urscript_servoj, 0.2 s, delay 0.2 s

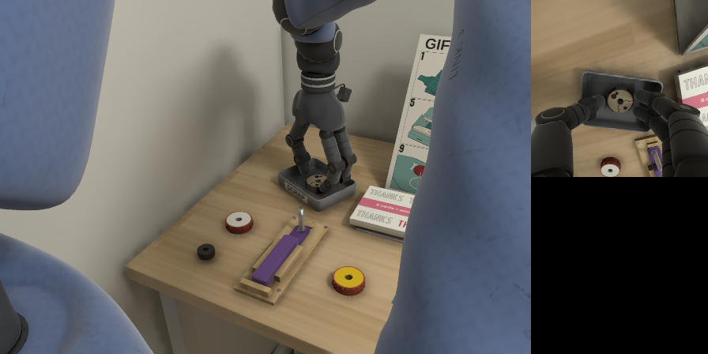R joints 131 -10 -124 90 -48 40 -68, 697 265 36, 0 0 -100, -16 -99 0, 47, tips 0 -36 176, 15 34 178, -15 34 178. Torso joints 457. Camera 33 -228 553, 61 58 -53, 66 -75 -6
servoj([2.2900, -0.1754, -2.1572, 1.5673, -0.8322, 0.7058, -1.1789])
rq_move(176)
set_thumb([0.000, -0.036, 0.176])
set_index([0.015, 0.034, 0.178])
set_middle([-0.015, 0.034, 0.178])
set_torso([0.457])

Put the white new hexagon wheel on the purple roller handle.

servoj([2.3528, -0.1663, -2.0830, 1.6548, -0.8346, 0.7112, -1.0878])
rq_move(163)
set_thumb([0.000, -0.039, 0.176])
set_index([0.015, 0.038, 0.178])
set_middle([-0.015, 0.038, 0.178])
